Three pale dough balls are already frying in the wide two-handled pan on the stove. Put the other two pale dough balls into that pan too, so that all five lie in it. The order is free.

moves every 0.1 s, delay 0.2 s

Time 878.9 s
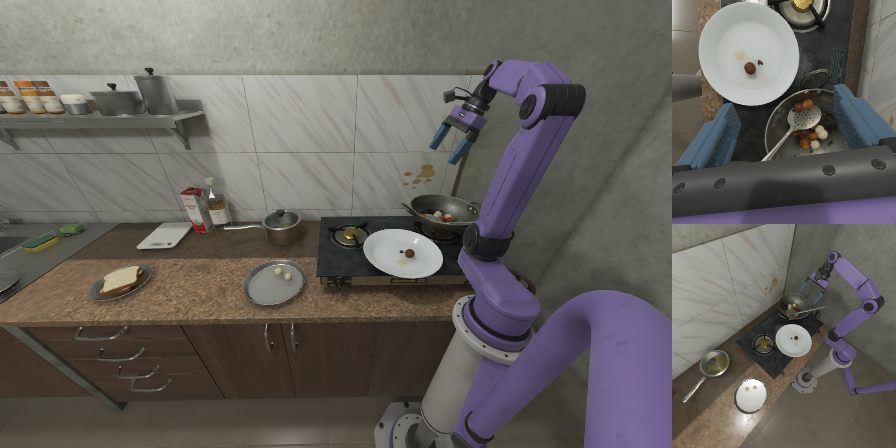C532 R588546425463593508476482595094e598506356

hold
R496502500
R490505499
R480510498499501501500
R470516497
R462521496499502502500
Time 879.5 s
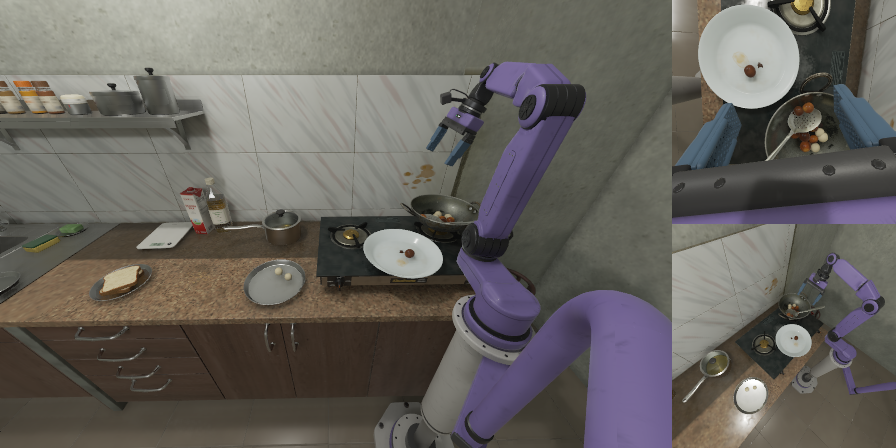C532 R585547425463593508476482595094e597506355

R457525495498502502500
R455527495498502503500
R455528495498502503500
R455529495498503503500
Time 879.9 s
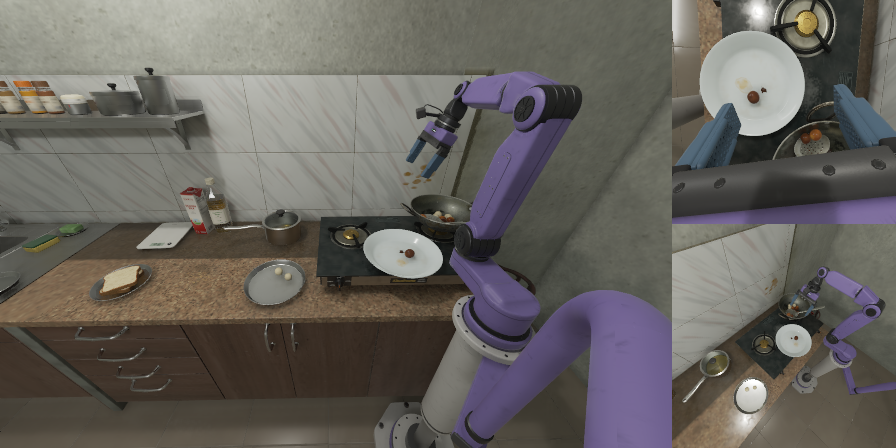C532 R567557423461592506479484596094e593506352

R456530495498503503494
R456530496498503503500
R456530496498503503487
R456531495498503504500
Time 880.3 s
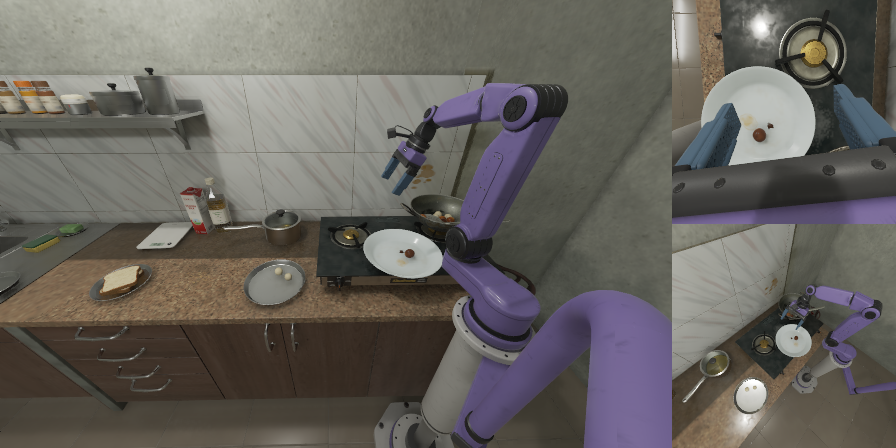C532 R548571421457590505484487598094e588506353

R457531495498503504480
R457531496498503503500
R457531496498503503493
R457531496498503504500
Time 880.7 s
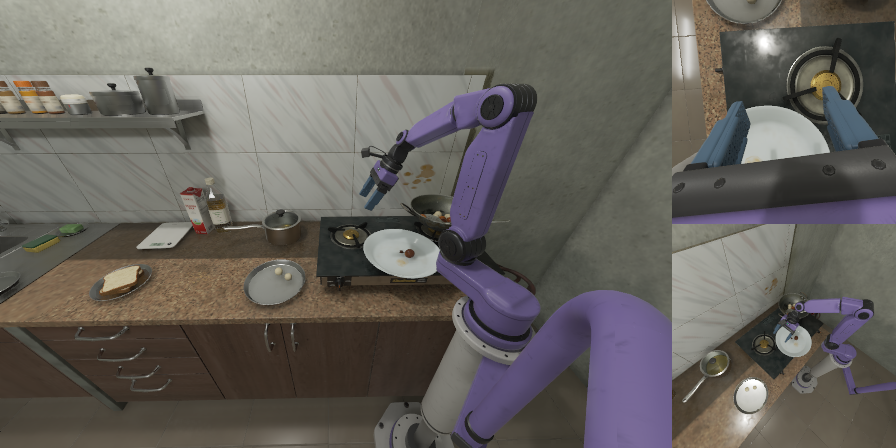C532 R528585418453588504489490599074e581506359

R457532496498503504493
R457532496498502503500
R457532497498502503494
R457532497498503504500
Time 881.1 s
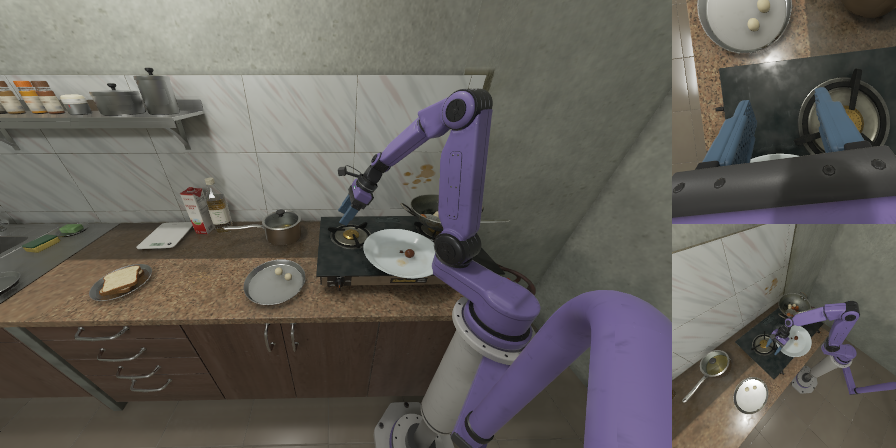C532 R509599416449586503494493600060e569508369

R457532496499503504493
R457532497499503503500
R457532497498503503500
R457531497498502504500
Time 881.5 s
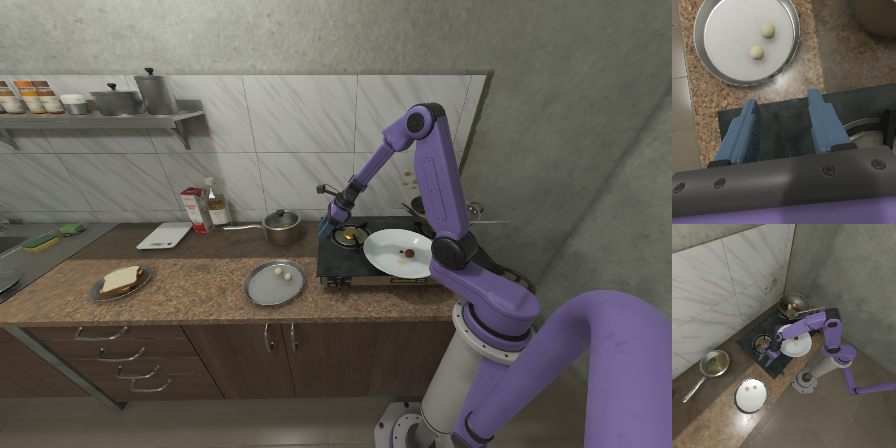C532 R490614414445584503498496600047e553514378

R457531497499502504500
R457531497499502503500
R458530497499502502500
R463525498499501502500
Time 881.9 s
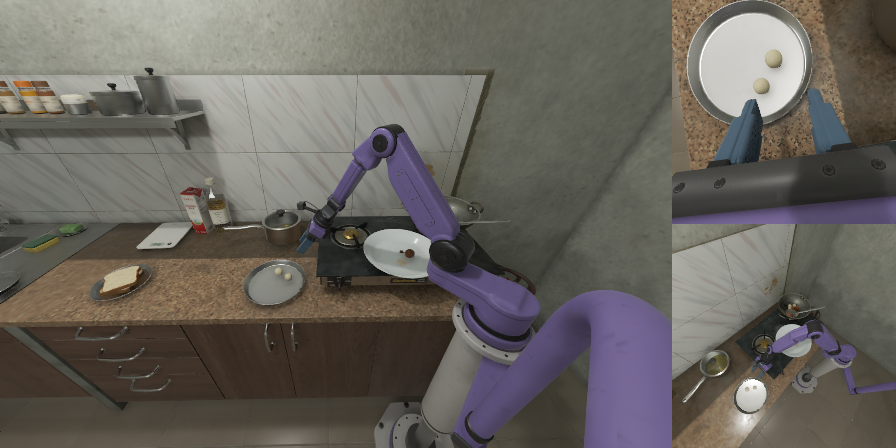C532 R471628412442582502502499600047e536526384

R469520499500501502500
R476514500
R484509500
R491504500
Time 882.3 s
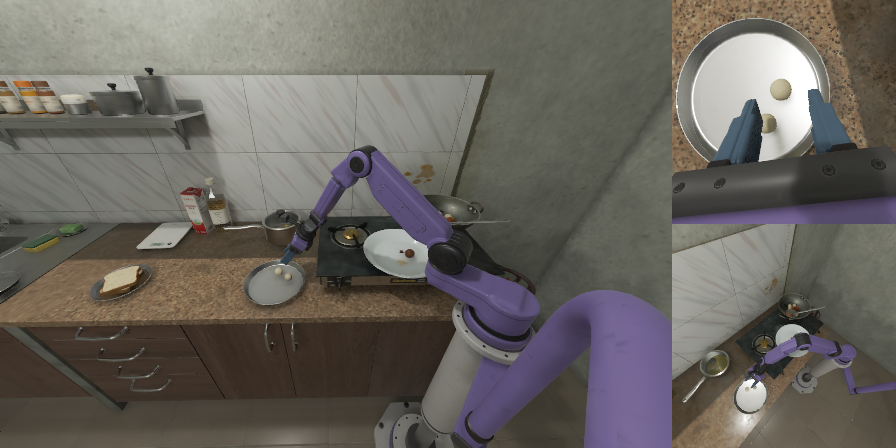C532 R456639410441581502504500600047e523538385

R496501500
R499500501
hold
hold
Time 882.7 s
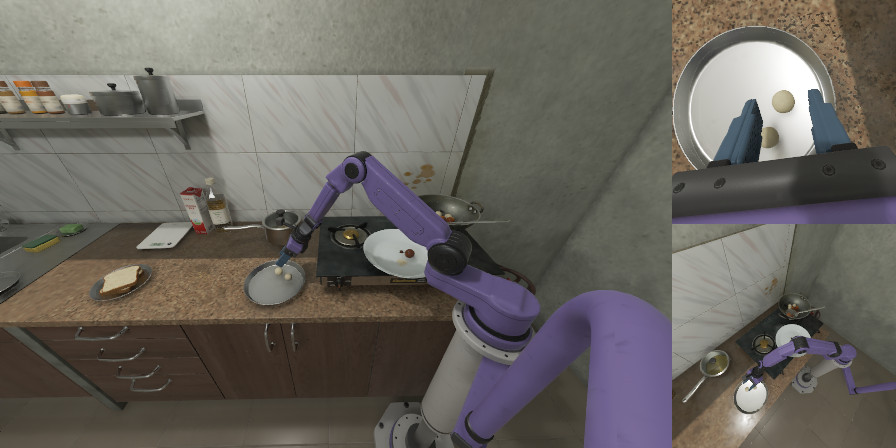C532 R453641410440580502504500600047e520542385

hold
R498504500
R496508499
R493514498
R491519498
R492520498
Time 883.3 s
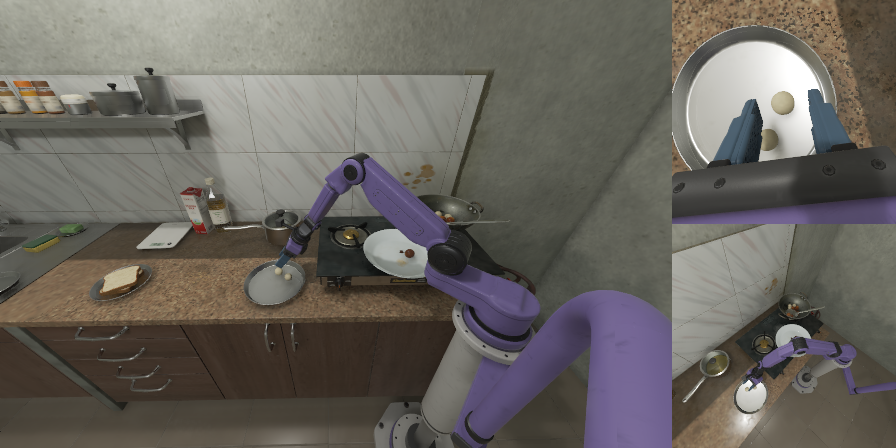C532 R452643410440580502504500600047e519543385

R494519499
R495516500
R496512500
R498508500
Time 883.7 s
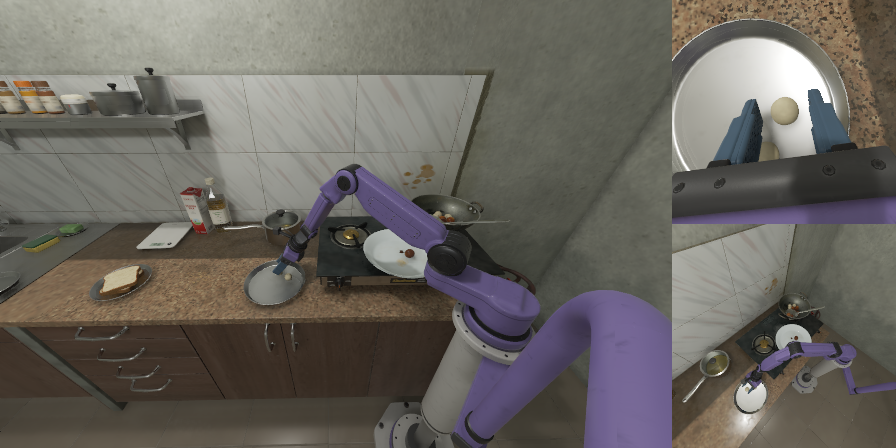C532 R448651409440580502504500600047e515551386

R499505500
hold
hold
hold
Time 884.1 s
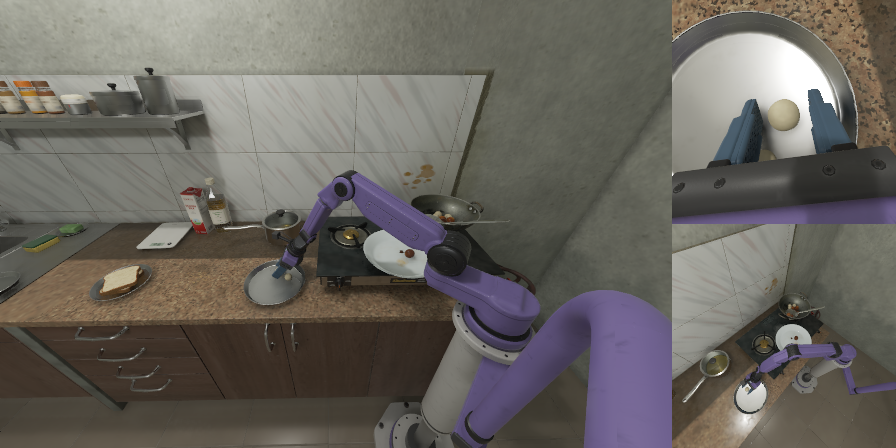C532 R447655409440580502504500600047e514555386

R500500500500500500478
hold
hold
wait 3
R500498500
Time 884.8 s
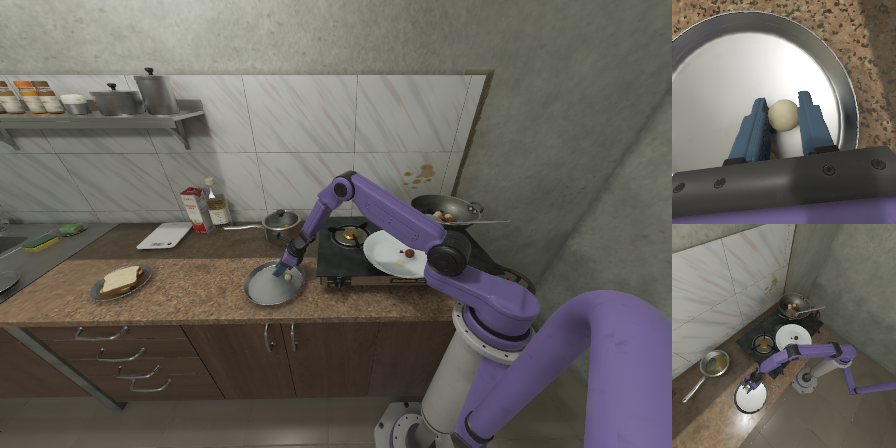C532 R447656409440580503504500600025e514555386

R501494500
R502487500
R502479500
R502478500
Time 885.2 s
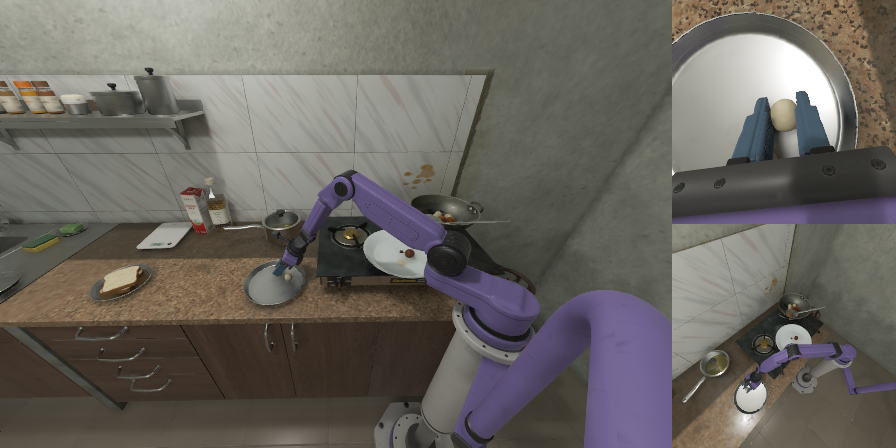C532 R447654409440580502504500600025e514554386

R501483500
R501490500
hold
R500499500
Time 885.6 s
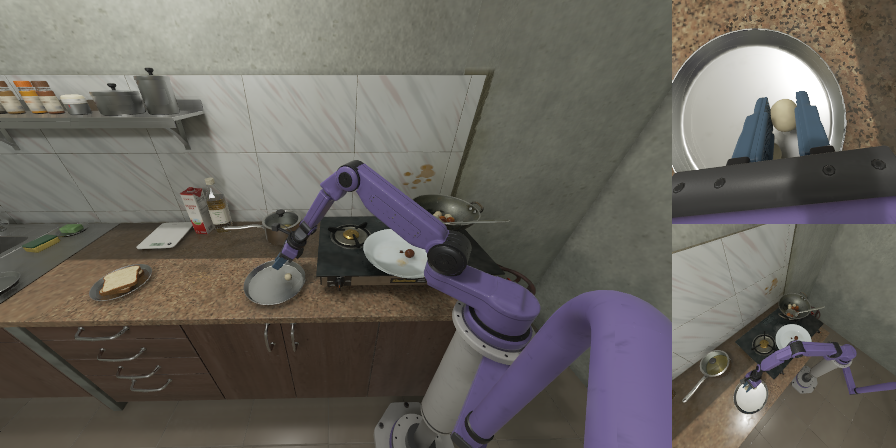C532 R448646409440580503504500600025e517547385

hold
hold
R503494501
R508487503
R517480507499502500500
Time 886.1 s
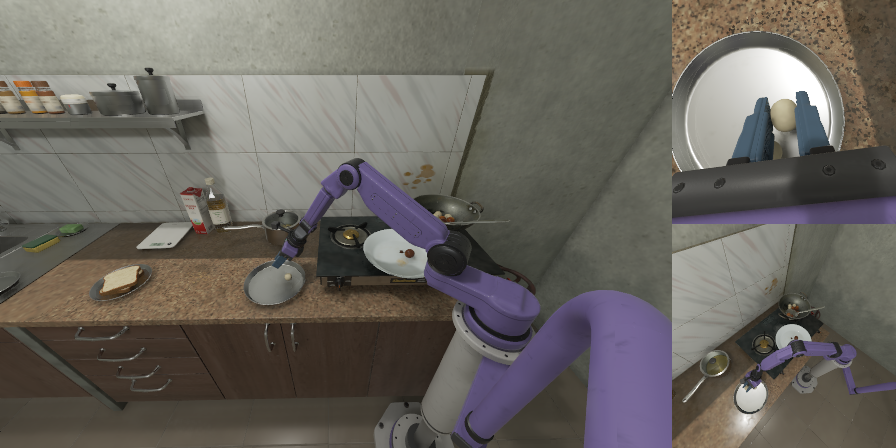C532 R448644409440580502504500600025e517546384

R526476510499504500500
R534472514500506499500
R539471516500507499500
R542473517499508499500
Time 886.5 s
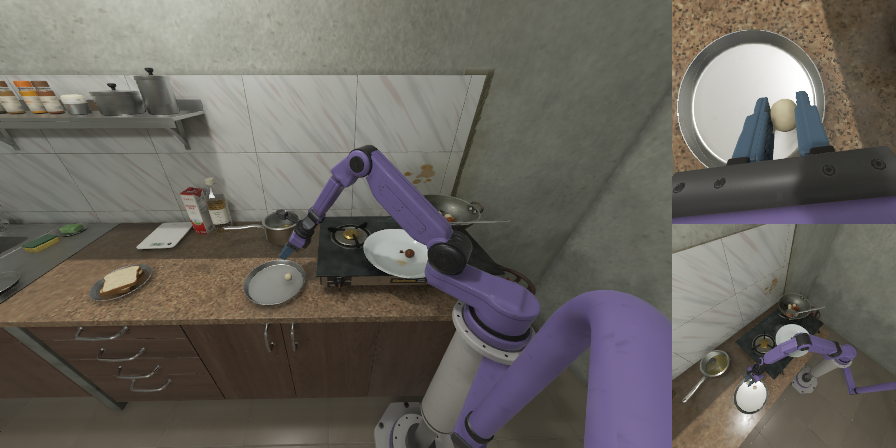C532 R457635413440580505508500600025e523538385

R544475518499510499500
R545476518500510499500
R546477518500510499500
R546479518499511499500
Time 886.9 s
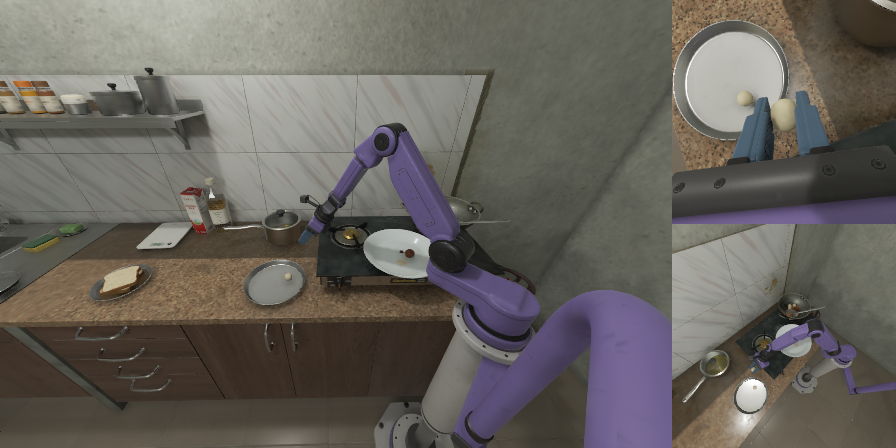C532 R476623421443581512522501598025e537525384

R546480518499511499500
R546480519499512499500
R547481519499512499500
R548482519500512499500
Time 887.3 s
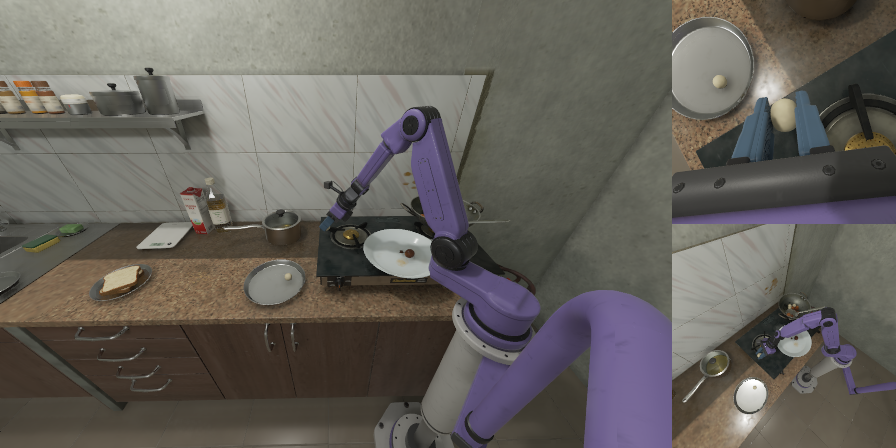C532 R497613429446582521537501593025e552516382

R548483519500512499500
R548484519499512499500
R548485519499512499500
R549486519499512499500
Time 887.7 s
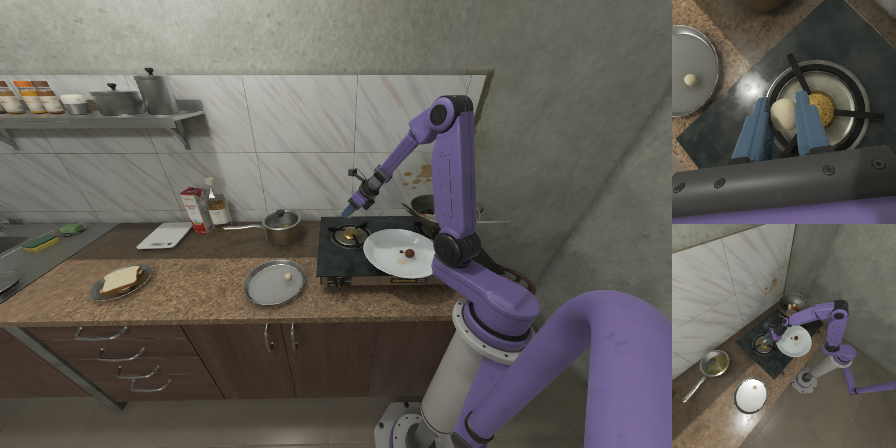C532 R518605438452582530554501584025e566511378

R549486519500512499500e523496495
R549487520500513499500
R549488519499512499500
R550490519499511499500
